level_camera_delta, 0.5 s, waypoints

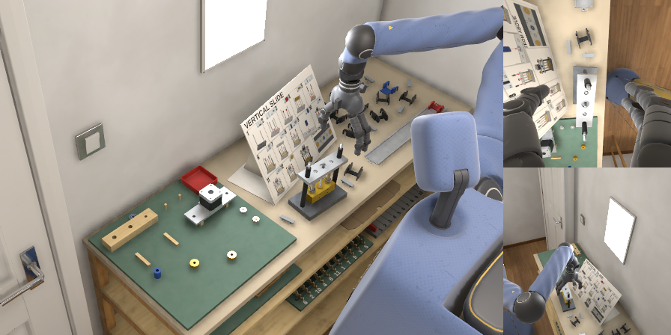R 351 1243 1492, 4 100 -5, 66 -6 -75, 133, tips 0 -79 177, 15 77 178, -15 77 178. Base. Camera 2334, 4 68 73, 100 -6 0

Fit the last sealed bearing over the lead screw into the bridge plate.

R440414483501518500467t500514500i500478500m500479500 B500500500
